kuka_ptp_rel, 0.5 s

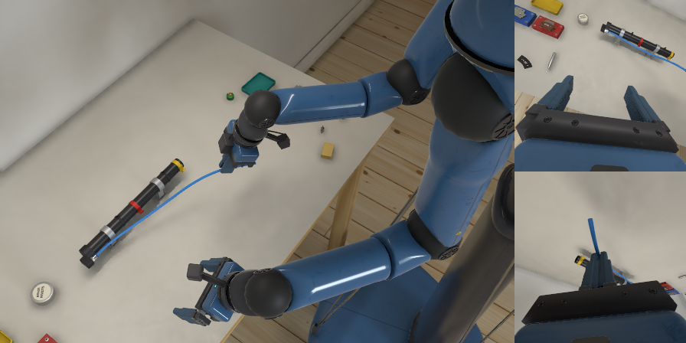R joints -38 13 85 -9 -78 1, 509 73 148, 36 9 -93, -57 81 -14, 4. L joints 45 -12 114 36 -74 131, 430 393 194, 69 -9 -71, -6 -100 7, 94. Torso joints 845. Base. Camera 153 746 1170, 23 -54 -81, -93 -38 -1

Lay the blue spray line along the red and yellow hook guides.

R: PTP_REL {A1 7.13, A2 3.88, A3 -1.63, A4 3.45, A5 -0.29, A6 -27.26}
R: GRIP(0.5)
